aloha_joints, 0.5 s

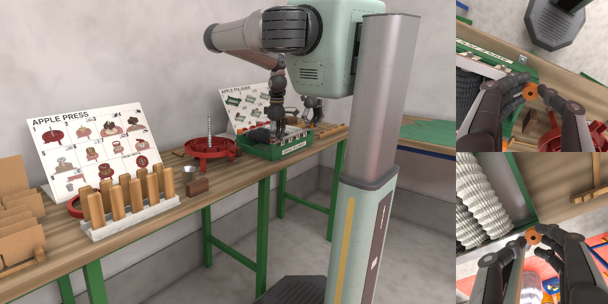R joints 100 84 -123 127 -71 -13 -121, 329 -401 112, -1 0 -100, -32 -95 0, 22, tips 0 -18 144, 23 14 145, 0 22 147, -23 10 143. L joints 90 -9 -110 105 -72 -5 132, 325 -96 109, 0 1 -100, -33 94 1, 21, tips 0 17 144, 23 -11 143, 0 -21 146, -23 -16 145. Torso joints 831. Base. Camera -423 929 499, 67 -66 -34, -70 -71 -1
[1.563, -0.151, -1.913, 1.826, -1.248, -0.089, 2.303, 0.16, 0.000, 0.017, 0.144, 0.023, -0.011, 0.143, 0.000, -0.021, 0.146, -0.023, -0.016, 0.145, 1.744, 1.468, -2.150, 2.225, -1.237, -0.226, -2.105, 0.18, 0.000, -0.018, 0.144, 0.023, 0.014, 0.145, 0.000, 0.022, 0.147, -0.023, 0.010, 0.143, 0.831, 0.000, 0.000, 0.000]

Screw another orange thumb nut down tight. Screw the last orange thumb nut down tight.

[1.687, -0.187, -2.018, 1.860, -1.095, -0.018, 1.241, 0.04, 0.000, -0.003, 0.134, 0.023, -0.007, 0.142, 0.000, -0.006, 0.142, -0.023, -0.009, 0.142, 1.721, 1.464, -2.125, 2.223, -1.234, -0.225, -0.983, 0.06, 0.000, 0.002, 0.135, 0.023, 0.006, 0.142, 0.000, 0.004, 0.141, -0.023, 0.005, 0.142, 0.831, 0.000, 0.000, 0.000]
